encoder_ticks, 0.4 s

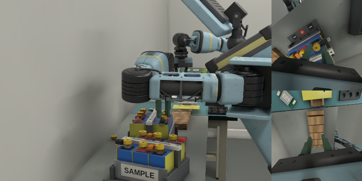R joints 152 72 -107 109 -77 98 108, 455 -398 201, 0 1 -100, -95 -32 0, 32. L joints 124 24 -82 117 95 -97 -119, 405 56 144, 0 0 -100, 54 84 0, 32. Torso joints 328. Base. Camera -34 1432 511, 37 -91 -18, -93 -37 -2
3780,2864,834,3290,1172,3163,3280,32,3455,2325,1114,3383,3128,945,692,32,328,0,0,2048

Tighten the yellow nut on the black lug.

3780,2864,834,3290,1172,3163,3280,32,3471,2325,1097,3381,3134,960,1269,32,328,0,0,2048
